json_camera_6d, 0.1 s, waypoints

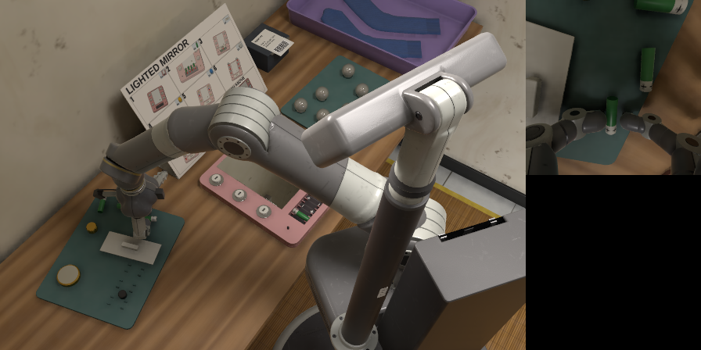R -302 111 1462, 1 49 87, 3 -87 49, 15, tips 0 -20 158, 30 124 157, 0 18 160, -30 125 157. Base. Camera 1270, 0 -58 -81
{"arm": {"position": [-0.302, 0.111, 1.462], "rotation": [-1.000, -0.021, 0.021, 0.029, -0.869, 0.494], "gripper": 0.015, "thumb": [0.000, -0.020, 0.158], "index": [0.030, 0.124, 0.157], "middle": [0.000, 0.018, 0.160], "ring": [-0.030, 0.125, 0.157]}, "base": [0.000, 0.000, 0.000]}

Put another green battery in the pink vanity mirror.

{"arm": {"position": [-0.301, 0.113, 1.464], "rotation": [-1.000, -0.023, 0.019, 0.029, -0.869, 0.494], "gripper": 0.005, "thumb": [0.000, -0.016, 0.158], "index": [0.030, 0.124, 0.157], "middle": [0.000, 0.012, 0.160], "ring": [-0.030, 0.124, 0.156]}, "base": [0.000, 0.000, 0.001]}
